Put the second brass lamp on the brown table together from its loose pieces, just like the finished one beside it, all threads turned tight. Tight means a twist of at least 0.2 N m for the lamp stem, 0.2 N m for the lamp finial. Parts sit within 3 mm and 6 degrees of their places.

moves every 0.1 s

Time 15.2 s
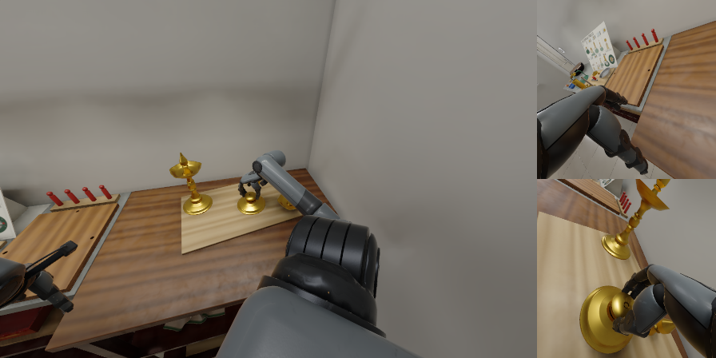C537 R479635399499600499408500539045t517513624i526575625m506575624r486543556e552606321 L375614292500600500590500457096t517513622i529394623m506393625r482393621e395551193 E435538

R500504500
R500504500
R501504499
R501502499
hold
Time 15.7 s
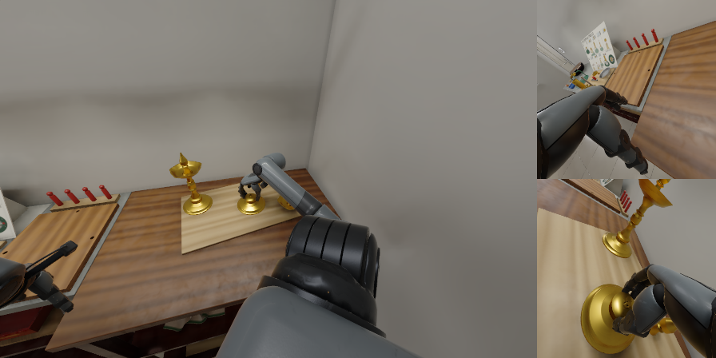C537 R479637399499600500408499539045t517513624i526575625m506575624r486543556e552607320 L375614292500600500590500457096t517513622i529394623m506393625r482393621e395551193 E435538

R500501500
hold
R500499500
Rt502530493i499485497m500485495
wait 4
R500500500t502527495i499487498m500487497
Rt501512499i500494499m500494499
Rt500499500i500501500m500501500
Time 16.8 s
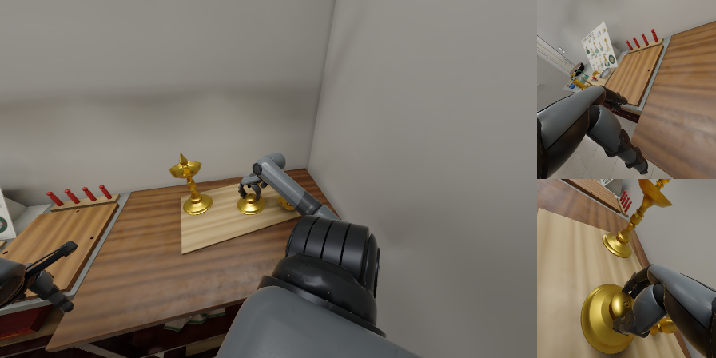C537 R479637399499600500408499539047t517512624i526576625m506576625r486543556e552607320 L375614292500600500590500457096t517513622i529394623m506393625r482393621e395551193 E435538

hold
Rt500499500i500502500m500502500
Rt500499500i500502500m500502500
Rt500497500i500504500m500504500
Rt500493500i501508500m500508500r500498504
Rt500496500r500499505
Rt500499500r500499505
